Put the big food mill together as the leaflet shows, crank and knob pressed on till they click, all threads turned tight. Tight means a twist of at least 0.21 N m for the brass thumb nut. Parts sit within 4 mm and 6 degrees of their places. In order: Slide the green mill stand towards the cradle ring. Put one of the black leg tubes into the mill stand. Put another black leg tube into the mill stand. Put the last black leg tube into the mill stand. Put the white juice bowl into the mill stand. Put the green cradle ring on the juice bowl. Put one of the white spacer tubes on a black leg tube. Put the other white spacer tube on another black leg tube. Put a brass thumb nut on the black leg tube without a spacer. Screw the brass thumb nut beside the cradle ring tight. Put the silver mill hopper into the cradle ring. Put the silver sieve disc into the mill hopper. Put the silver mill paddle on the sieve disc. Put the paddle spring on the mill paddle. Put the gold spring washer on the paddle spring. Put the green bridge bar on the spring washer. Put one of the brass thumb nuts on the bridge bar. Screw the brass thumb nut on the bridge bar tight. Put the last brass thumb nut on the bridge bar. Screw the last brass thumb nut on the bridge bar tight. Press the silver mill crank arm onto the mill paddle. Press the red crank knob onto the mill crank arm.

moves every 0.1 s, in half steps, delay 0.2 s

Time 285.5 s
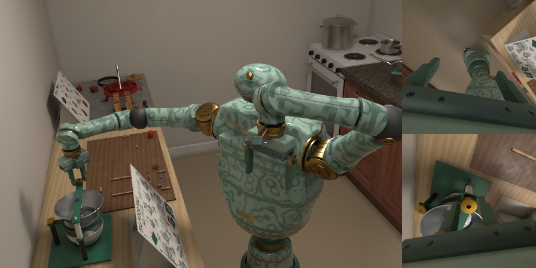C528 R356738614499600502563499578037e421685648 L528655481494600495426499567110e599622483

R500498500500384500500
R500500500501384498500
R500500500500384500500
R500498500500384500500
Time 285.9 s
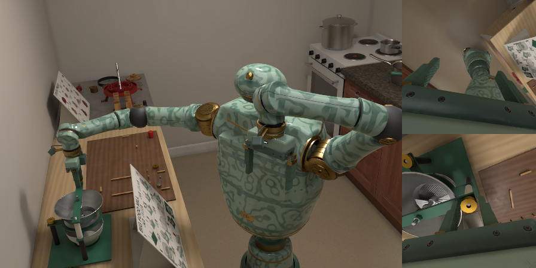C528 R356738614499600502482498598037e421684648 L528655481494600495426499567110e599622483

R502498501500384500500
R502498501501384498500
R500500500501382498500
R500500500498382499500
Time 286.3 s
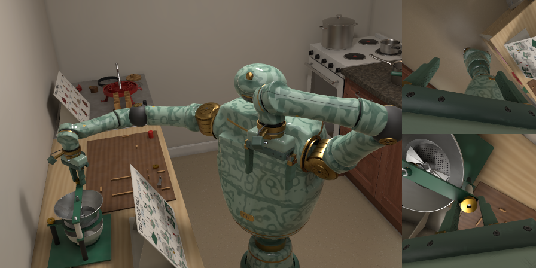C528 R357738614499600502414498551037e420683648 L528655481494600495426499567110e599622483

R500498500498384499500
R501498502500384500500
R502500501500384500500
R502500501500392500500
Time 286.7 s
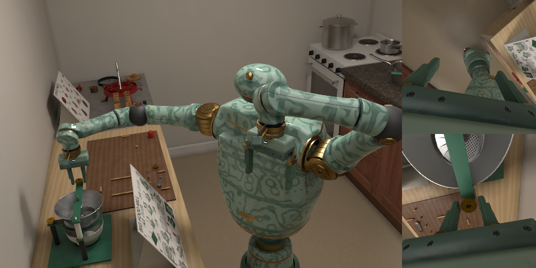C528 R356738614500600501405500469037e420682648 L528655481494600495426499567110e599622483

R500498500500430500500
R500498500500472500500
hold
hold
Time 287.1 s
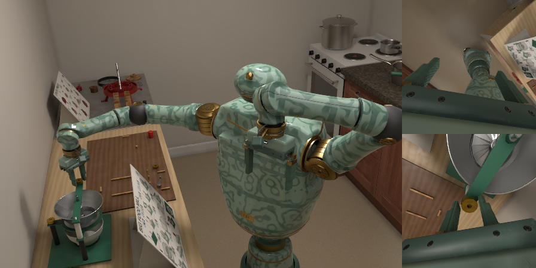C528 R356738614499600501442501419037e420681648 L528655481494600495426499567110e599622483

R500500500500548500480
R500500500500596500500
R502500501500616500500
R502500501500618500500
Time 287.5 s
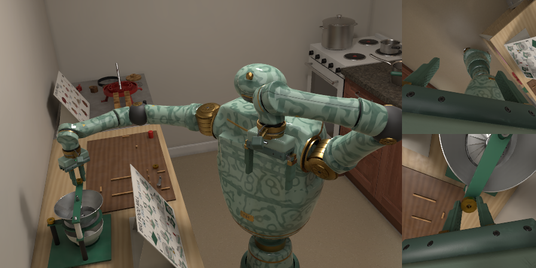C528 R356738614499600501425501434029e420681648 L528655481494600495426499567110e599622483

R502500501500618500500
R502500501500616500500
R502500501500616500500
R502500501500616500500
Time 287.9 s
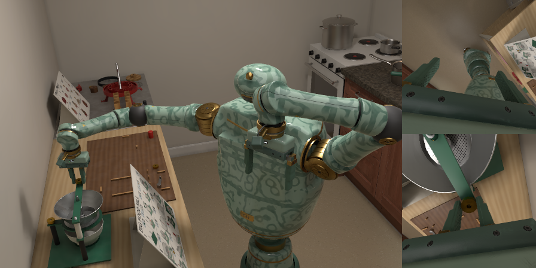C528 R356738614500600501401499513028e420682648 L528655481494600495426499567110e599622483

R502500501500616500500
R501500502500618500500
R501500502500618500500
R502500501502618501500
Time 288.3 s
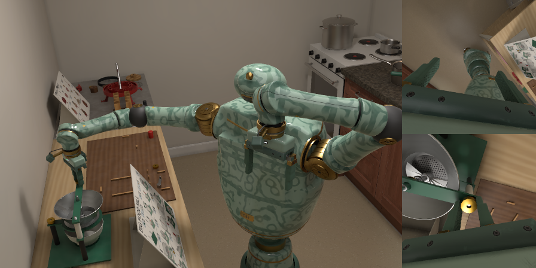C528 R356739614500600501444499583028e420684648 L528655481494600495426499567110e599622483

R500500500502616501500
R500500500500616500500
R501500502500618500500
R501500502502618501500
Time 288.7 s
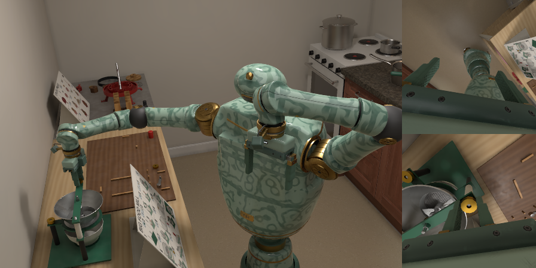C528 R356739614500600501526499596028e420685648 L528655481494600495426499567110e599622483

R501500502502616501500
R500500500500616500500
R500500500500616500500
R499498502500616500500
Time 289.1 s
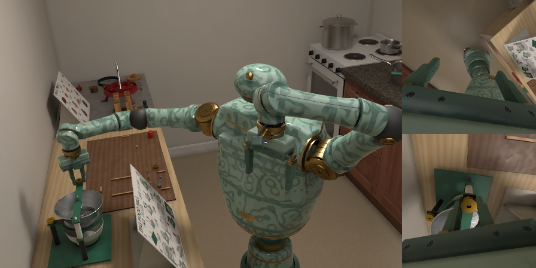C528 R356739614499600502590500543028e421686648 L528655481494600495426499567110e599622483

R501498502500616500500
R501498502500618500500
R501498502500618500500
R499498502500618500500
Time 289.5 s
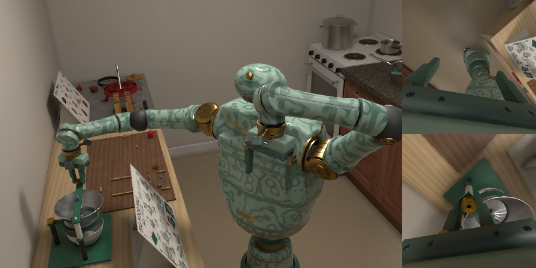C528 R356739614500600502592501461028e421688647 L528655481494600496426499567110e599622483

R499498502500616500500
R499498502499600502510
R499498502499522502509
R502498501500436500500
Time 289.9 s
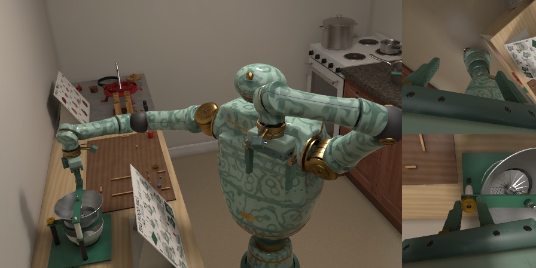C528 R357739614500600501532501405028e421689647 L528655481494600495426499567110e599622483

R502500499500392500500
R501500498500384500500
R500500500500384500500
R499498502502382501500
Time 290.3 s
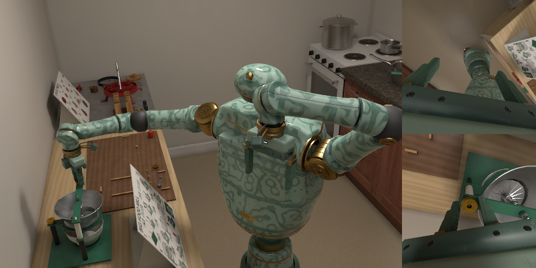C528 R357739614499600501569501427037e421689647 L528655481494600495426499567110e599622483

R502498501502382501500
R502498501500384500500
R502500501501384498500
R500500500501384498500
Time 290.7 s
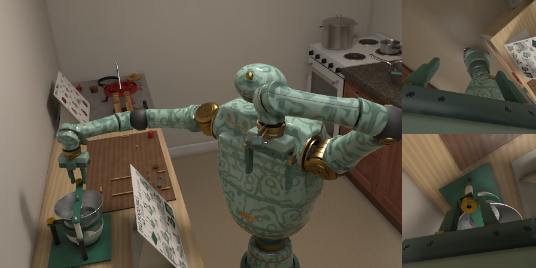C528 R357739614499600502600501505037e421687648 L528655481494600495426499567110e599622483

R501500498500384500500
R500498500500384500500
R501498502500384500500
R502500501500382500500
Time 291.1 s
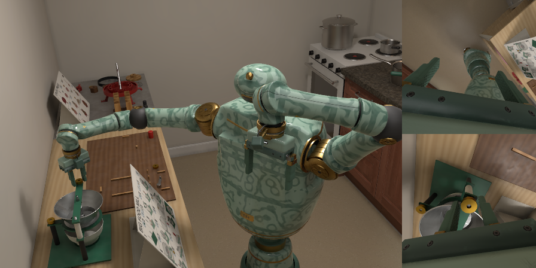C528 R356739614500600502563499578037e421685648 L528655481494600495426499567110e599622483

R500500500500384500500
R500498500500384500500
R500498500500382500500
R502498501501382498500
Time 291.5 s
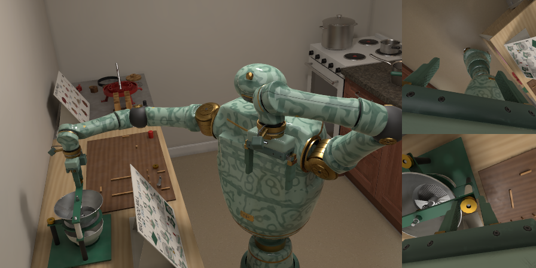C528 R356739614499600502482498598037e421684648 L528655481494600495426499567110e599622483

R502498501501384498500
R500500500498384499500
R499500502498384499500
R500498500500384500500
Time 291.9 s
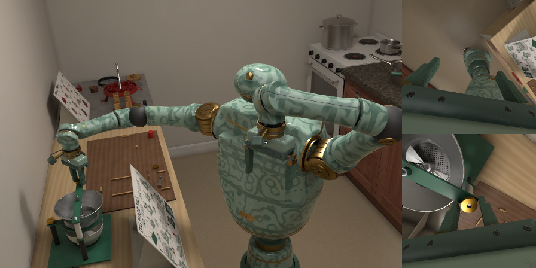C528 R357739614500600502414499551037e420683648 L528655481494600495426499567110e599622483

R500498500500384500500
R502498501500384500500
R502500501500384500500
R500500500500398500480
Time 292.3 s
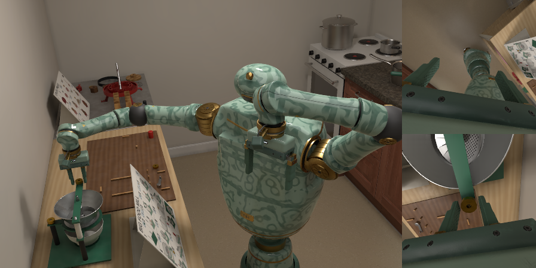C528 R356739614499600501405500469037e420682648 L528655481494600495426499567110e599622483

R500500500500478500500
R500500500500564500500
R502500501500608500500
R502500501500616500500
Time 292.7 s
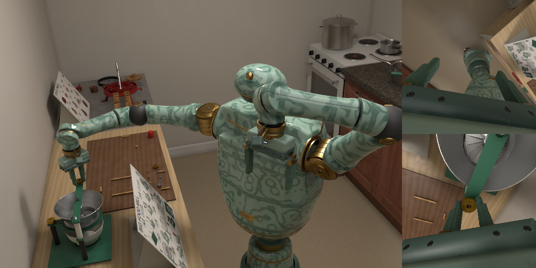C528 R356739614499600501430500429027e420682648 L528655481494600495426499567110e599622483

R502500501500616500500
R500500500500616500500
R500500500500618500500
R500500500500618500500
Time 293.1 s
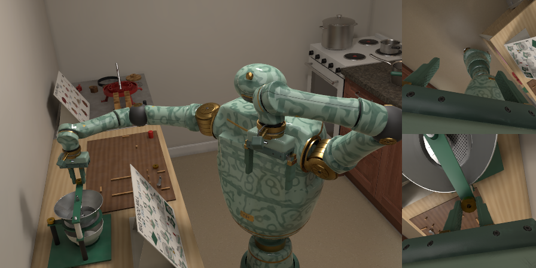C528 R357739614499600502401499512027e420683648 L528655481494600495426499567110e599622483

R500500500500616500500
R500500500500616500500
R500500500500618500500
R500500500499618502500
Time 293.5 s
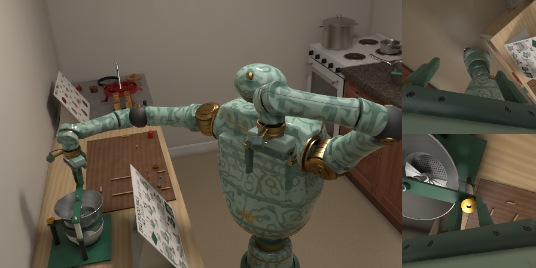C528 R357739614500600502436499577027e420684648 L528655481494600495426499567110e599622483

R499500502499616502500
R499500502500616500500
R499500502500618500500
R499500502500618500500
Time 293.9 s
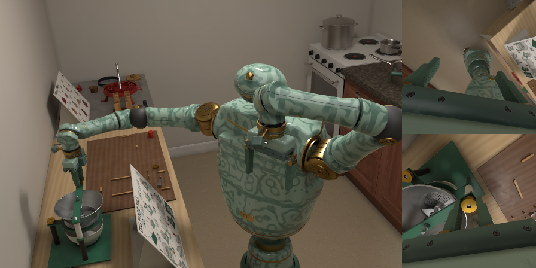C528 R357739614500600501516499599027e421685648 L528655481494600495426499567110e599622483

R499500502500616500500
R499500502500616500500
R499500502502616501500
R499500502502618501500
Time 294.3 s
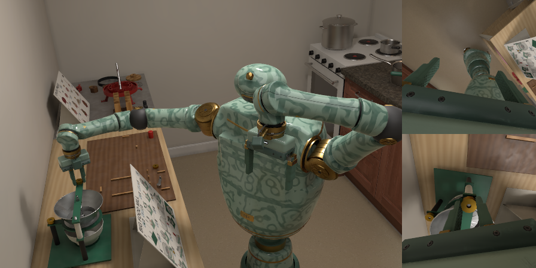C528 R357739614500600501590500544027e421686648 L528655481494600496426499567110e599622483

R499500502500618500500
R499500502500618500500
R501500502500616500500
R501500502500616500500
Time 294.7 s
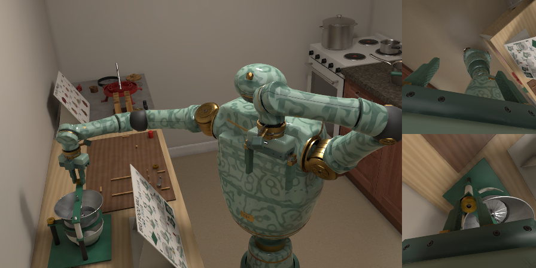C528 R357739614500600501592501460027e421688647 L528655481494600496426499567110e599622483

R501500502500618500500
R501498502502610501500
R501498502502570501500
hold
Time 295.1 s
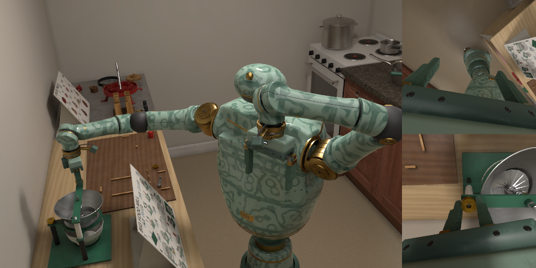C528 R356739614500600501540501409027e421689647 L528655481494600496426499567110e599622483

hold
hold
R501498502500450500510
R501498502500400500500
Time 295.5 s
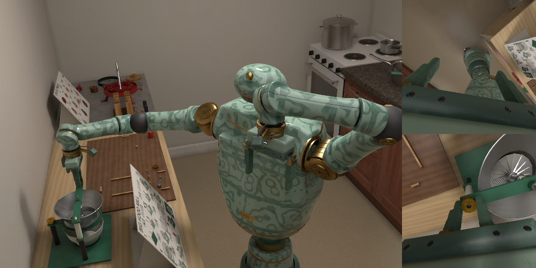C528 R356739614500600501511501401027e421690647 L528655481494600496426499567110e599622483

R501498502502378501500
R501500498502378501500
R501500498500378500500
R500498500500378500500
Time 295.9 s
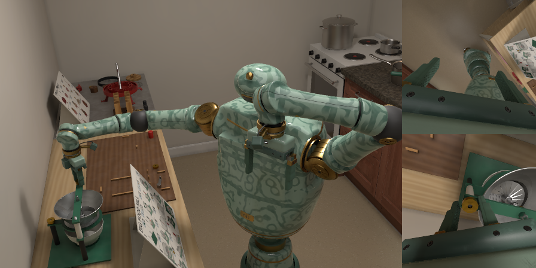C528 R357739615499600502571502429037e421689647 L528655481494600495426499567110e599622483

R502498501500378500500
R502500501500378500500
R500500500500378500500
R500500500501378498500
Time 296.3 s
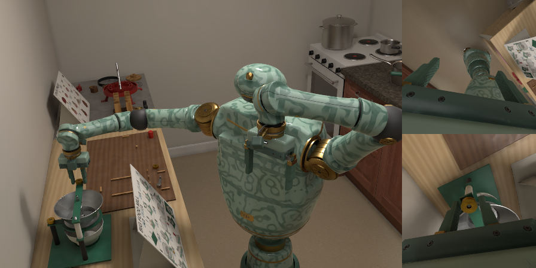C528 R357739614499600501599501511037e421687648 L528655481494600495426499567110e599622483

R500498500500378500500
R500498500500378500500
R502498501500378500500
R502500501500380500500
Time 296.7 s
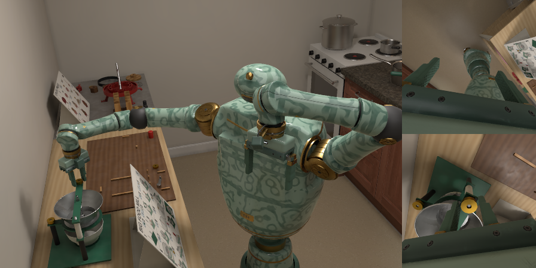C528 R356739614499600501554499584037e421685648 L528655481494600495426499567110e599622483

R500500500500380500500
R500498500500378500500
R500498500500378500500
R502498501500378500500
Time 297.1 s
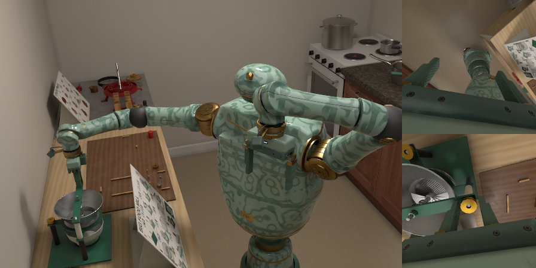C528 R356739614499600502469498595037e421684648 L528655481494600495426499567110e599622483

R502500501500378500500
R500500500501378498500
R500498500501378498500
R500498500500378500500
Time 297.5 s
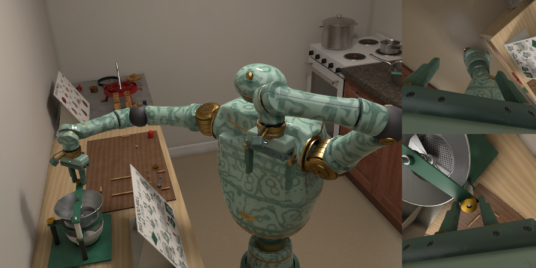C528 R357739614499600502406499535037e421683648 L528655481494600495426499567110e599622483

R501498502500378500500
R502500501500378500500
R500500500501378498500
R500498500501394498480
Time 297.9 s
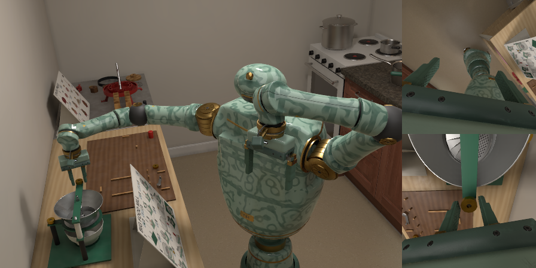C528 R357739614499600502414500449037e420682648 L528655481494600495426499567110e599622483

R500500500500474500500
R500500500500562500500
R500500500500608500500
R500500500499618502500
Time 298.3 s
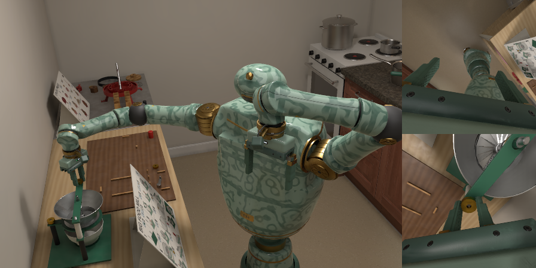C528 R356739614499600502443501418027e420681648 L528655481494600495426499567110e599622483

R500500500499618502500
R500500500499616502500
R500500500499616502500
R500500500499616502500
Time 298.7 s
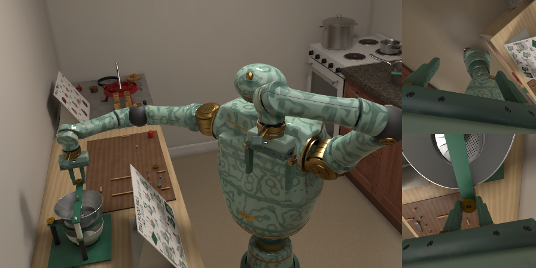C528 R356739614500600502401500489027e420682648 L528655481494600495426499567110e599622483

R500500500499616502500
R500500500499616502500
R500500500499616502500
R500500500501616502500
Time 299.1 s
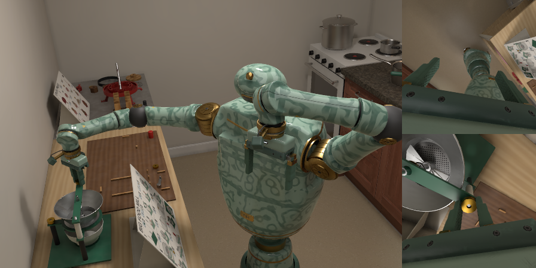C528 R357739614500600501426499567027e420684648 L528655481494600495426499567110e599622483

R500500500502616501500
R499500502502616501500
R499500502502616501500
R499500502502618501500
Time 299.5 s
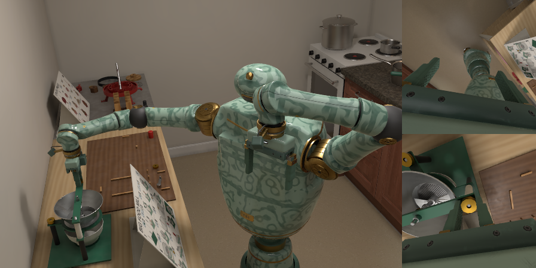C528 R357739614500600501501499600027e420685648 L528655481494600495426499567110e599622483

R499500502502618501500
R499500502502616501500
R500498500502616501500
R499498502502616501500
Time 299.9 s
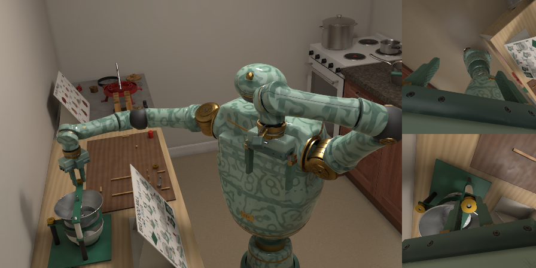C528 R357739614500600501576500565027e421686648 L528655481494600495426499567110e599622483

R499498502500616500500
R499498502500612500500
R499498502500596500500
R499498502500574500500
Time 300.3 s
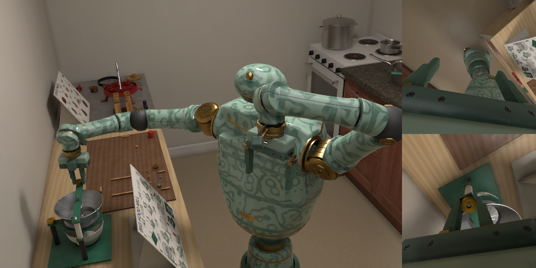C528 R357739614500600501599501486027e421687648 L528655481494600495426499567110e599622483

R499498502500542500500
hold
R499498502500502500500
hold
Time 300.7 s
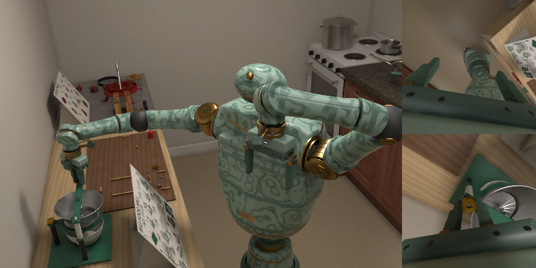C528 R357739614500600501583501444027e421688647 L528655481494600495426499567110e599622483

R499498502500506500500
R499498502500534500500
R499498502500560500500
R499498502500546500500
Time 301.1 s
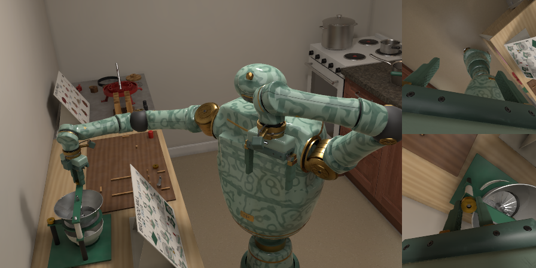C528 R357739614500600501582501442027e421689647 L528655481494600495426499567110e599622483

R499498502500518500500
hold
hold
R499498502500534500500
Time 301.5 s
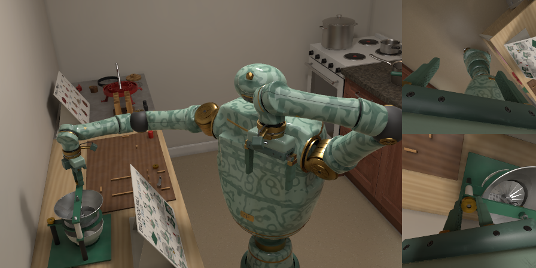C528 R357739614500600501562501421027e421689647 L528655481494600495426499567110e599622483

R499498502500564500500
R499498502500550500500
R499498502500520500500
hold
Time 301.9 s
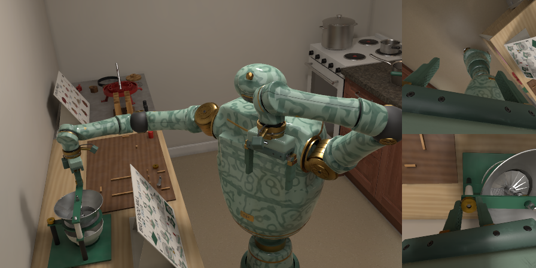C528 R357739614500600501538501408027e421690647 L528655481494600495426499567110e599622483

hold
R499498502500520500500
R499498502500536500500
R499498502500528500500
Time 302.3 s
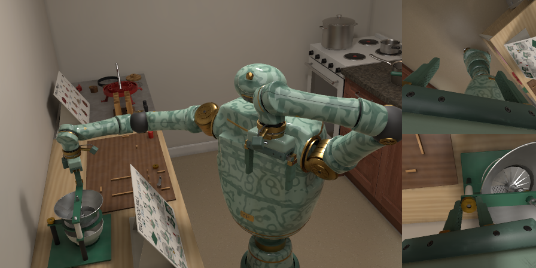C528 R357739614500600501533501406027e421690647 L528655481494600495426499567110e599622483

hold
Re499492502
R499498502502504501500
hold
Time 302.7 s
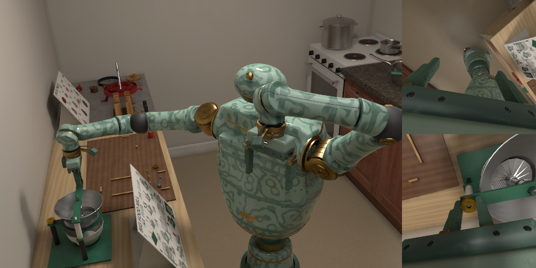C528 R357739614500600501519501402027e421690647 L528655481494600495426499567110e599622483

hold
R499498502500502500517
hold
hold
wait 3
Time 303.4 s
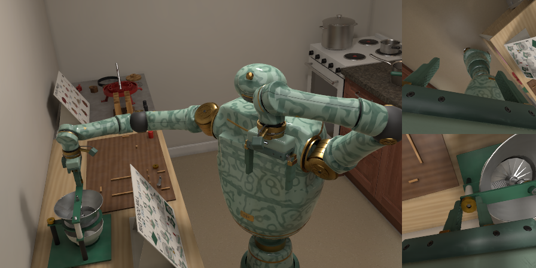C528 R357739614500600501518501402027e421689647 L528655481494600496426499567110e599622483

R502498499
R502486499
R503472503
R507466511500496500500
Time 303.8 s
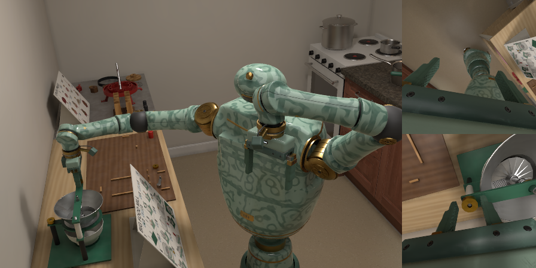C528 R356739614500600501518501402044e421689647 L528655481494600495426499567110e599622483

R518466524500488500500
R531478549500476500500
R546494575500466500500
R560516598500456500500
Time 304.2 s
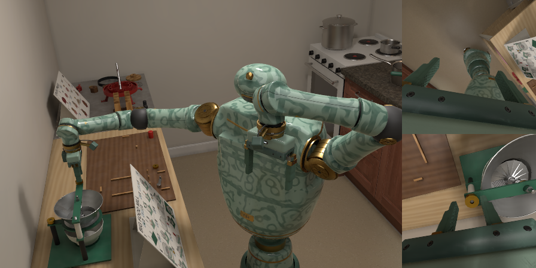C528 R358733617500600501521502402044e422686650 L528655481494600496426499567110e599622483

R573532612500448500500
R577542617500444500500e577402578
R579544620498444499500e576422561
R579546620499444498500e573442549
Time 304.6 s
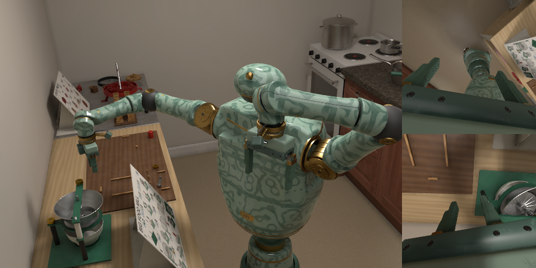C528 R370736636499600502550502414044e434672669 L528655481494600496426499567110e599622483

R576544621501444498500e568454539
R576544621501444498500e563470534
R577544619500444500500e560480531
R577546619500444500500e556492529
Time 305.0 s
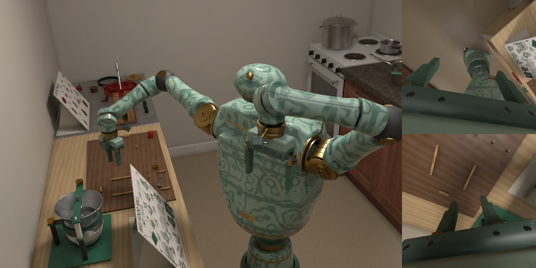C528 R386745661499600501581502441044e449658680 L528655481494600496426499567110e599622483

R577546619501444498500e552506528
R577546619501444498500
R575548617502444501500
R567558604502450501500
